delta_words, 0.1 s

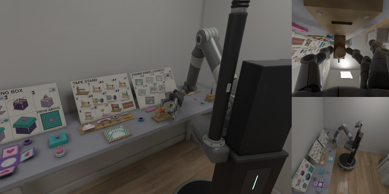R 118 508 983, -76 42 -50, 55 0 -84, 37, tips 0 -33 176, 30 94 177, 0 27 178, -30 94 176. Base. Camera 583, 0 39 92, 100 1 0

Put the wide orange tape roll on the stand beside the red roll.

R right 0 open 6t500496500i500500500m500503500r500500500
